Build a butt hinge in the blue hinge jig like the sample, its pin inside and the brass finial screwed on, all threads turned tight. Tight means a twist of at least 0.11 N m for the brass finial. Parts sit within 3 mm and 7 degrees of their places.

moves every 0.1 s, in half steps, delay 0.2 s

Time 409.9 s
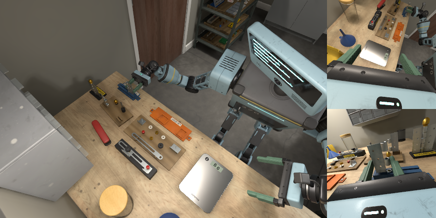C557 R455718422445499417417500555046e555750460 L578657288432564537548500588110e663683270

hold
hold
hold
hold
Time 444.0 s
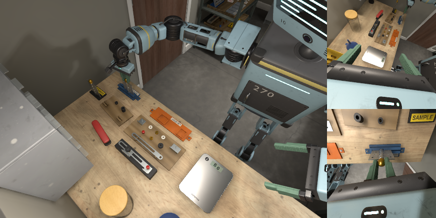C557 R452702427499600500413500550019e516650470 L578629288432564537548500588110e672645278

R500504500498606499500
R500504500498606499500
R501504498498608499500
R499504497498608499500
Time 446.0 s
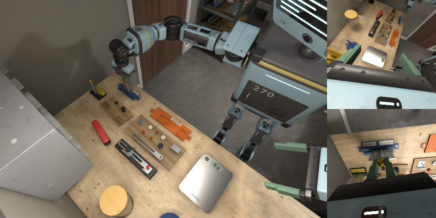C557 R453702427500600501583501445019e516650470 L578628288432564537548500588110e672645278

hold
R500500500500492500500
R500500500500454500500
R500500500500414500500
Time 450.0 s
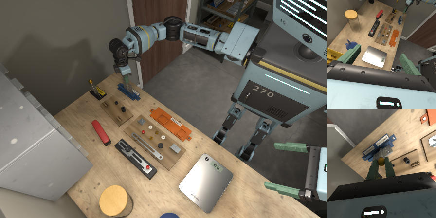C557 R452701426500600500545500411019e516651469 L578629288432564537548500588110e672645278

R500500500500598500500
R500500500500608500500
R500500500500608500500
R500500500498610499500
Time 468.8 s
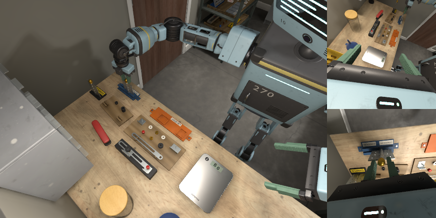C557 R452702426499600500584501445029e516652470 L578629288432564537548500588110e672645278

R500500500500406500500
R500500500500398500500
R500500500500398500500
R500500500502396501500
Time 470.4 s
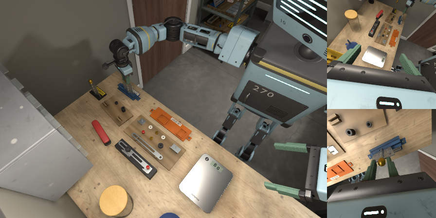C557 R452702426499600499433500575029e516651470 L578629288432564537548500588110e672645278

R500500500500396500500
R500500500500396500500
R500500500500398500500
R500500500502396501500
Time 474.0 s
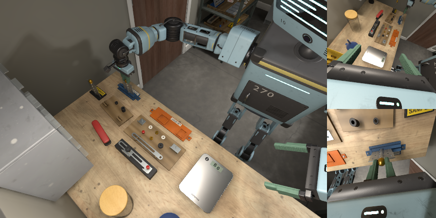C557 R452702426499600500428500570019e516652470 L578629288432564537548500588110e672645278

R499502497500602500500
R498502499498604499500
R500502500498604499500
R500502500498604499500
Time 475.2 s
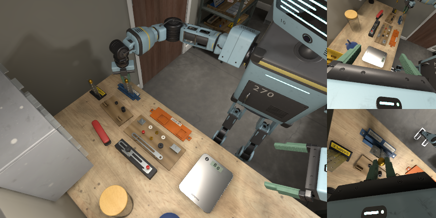C557 R452702426499600500600501505020e516652470 L578629288432564537548500588110e672645278

R500500500500564500500
R500500500498526499500
R500500500498512499500
R500500500500510500500
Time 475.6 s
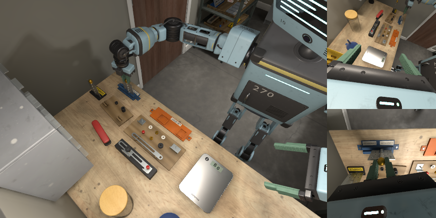C557 R452702426499600501587501450019e516652470 L578629288432564537548500588110e672645278

R500500500500508500500
hold
hold
R500500500500502500510
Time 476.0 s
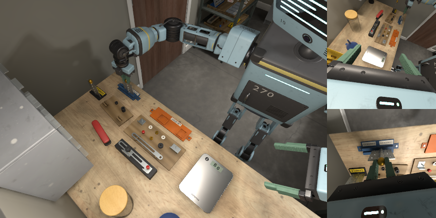C557 R452702426499600500584501446019e516652470 L578629288432564537548500588110e672645278

hold
hold
hold
hold
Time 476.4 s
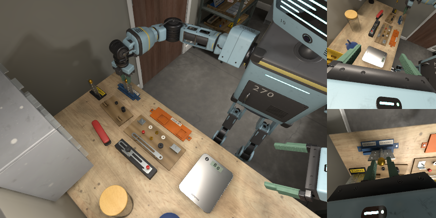C557 R452702426499600500584501445029e516652470 L578629288432564537548500588110e672645278

hold
R500488500500500500515
R500474500
R500458500
R500448500502498501500
R500450500503494507500
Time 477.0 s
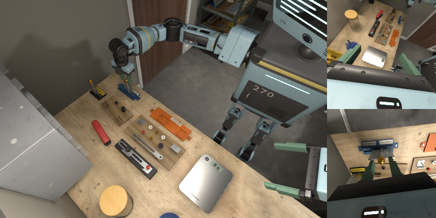C557 R452700426499600500584501445044e516652469 L578629288432564537548500588110e672645278

R502458501502488511500
R508458503503480517500
R513452502504474522500
R517452500506472523500
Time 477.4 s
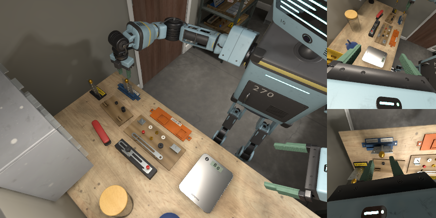C557 R452689426495600501586505449044e516650470 L578629288432564537548500588110e672645278

R517456500503472524500
R513462499503472524500
R509468501504474522500
R504478501504478519500
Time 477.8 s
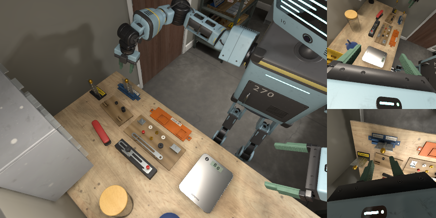C557 R456679426477597502592523468044e524631478 L578629288432564537548500588110e672645278

R503484499503484514500
R503490499500490507500
hold
R500500500500500500500
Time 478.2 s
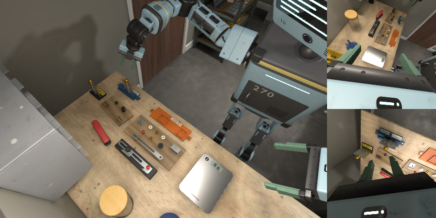C557 R457674427463593500592537484044e530624483 L578629288432564537548500588110e672645278

hold
hold
hold
hold
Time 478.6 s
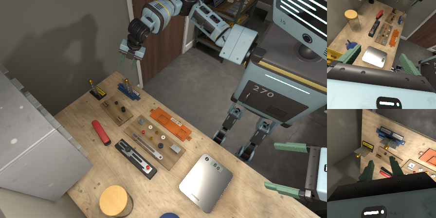C557 R457673426462592499591538486044e531624483 L578629288432564537548500588110e672645278

hold
hold
hold
hold
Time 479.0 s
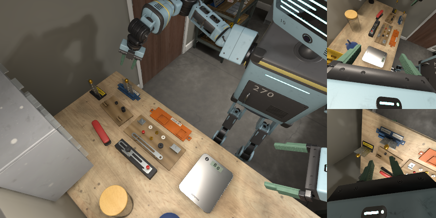C557 R457673426462592499591538486044e531624483 L578629288432564537548500588110e672645278

hold
hold
hold
hold
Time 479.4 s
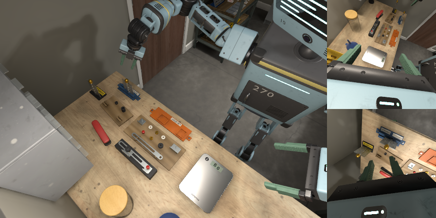C557 R457673426462592499591538486044e531624483 L578629288432564537548500588110e672645278

done
